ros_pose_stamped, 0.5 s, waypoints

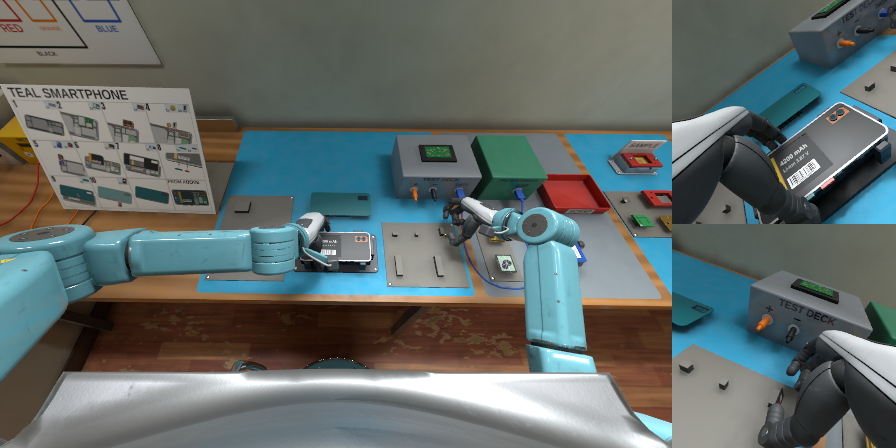R 476 -272 27, 1 43 -90, 100 -4 -1, 26, tips 16 19 106, 16 75 108, 7 43 74. L 418 32 41, -1 -21 -98, -100 10 -1, 81, tips 16 1 125, 21 -96 125, 4 -95 125. Base. Head 0 58. Camera 138 0 587, 53 0 -85, 0 -100 0
right_pose: {position: {x: 0.4761, y: -0.2724, z: 0.0271}, orientation: {x: -0.704, y: -0.675, z: -0.157, w: 0.156}}
right_gripper: {position: 0.0256}
right_thumb: {thumb_x: 0.0161, thumb_y: 0.0187, thumb_z: 0.1064}
right_index: {index_x: 0.0164, index_y: 0.0753, index_z: 0.1076}
right_middle: {middle_x: 0.0066, middle_y: 0.0434, middle_z: 0.0739}
left_pose: {position: {x: 0.4182, y: 0.0316, z: 0.0414}, orientation: {x: 0.668, y: -0.737, z: 0.076, w: 0.073}}
left_gripper: {position: 0.0813}
left_thumb: {thumb_x: 0.0155, thumb_y: 0.0013, thumb_z: 0.1247}
left_index: {index_x: 0.0207, index_y: -0.0955, index_z: 0.1255}
left_middle: {middle_x: 0.0037, middle_y: -0.0946, middle_z: 0.1253}
base: {forward: 0.0000, left: 0.0000, turn_left: 0.000}
head: {pan: 0.001, tilt: 1.013}

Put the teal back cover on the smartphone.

right_pose: {position: {x: 0.4764, y: -0.2722, z: 0.0273}, orientation: {x: -0.704, y: -0.675, z: -0.157, w: 0.156}}
right_gripper: {position: 0.0253}
right_thumb: {thumb_x: 0.0160, thumb_y: 0.0187, thumb_z: 0.1063}
right_index: {index_x: 0.0165, index_y: 0.0753, index_z: 0.1076}
right_middle: {middle_x: 0.0066, middle_y: 0.0434, middle_z: 0.0736}
left_pose: {position: {x: 0.4238, y: 0.0292, z: 0.0533}, orientation: {x: 0.670, y: -0.735, z: 0.075, w: 0.072}}
left_gripper: {position: 0.0883}
left_thumb: {thumb_x: 0.0156, thumb_y: 0.0047, thumb_z: 0.1247}
left_index: {index_x: 0.0207, index_y: -0.0982, index_z: 0.1254}
left_middle: {middle_x: 0.0037, middle_y: -0.0991, middle_z: 0.1252}
base: {forward: 0.0001, left: 0.0001, turn_left: 0.000}
head: {pan: 0.002, tilt: 1.010}
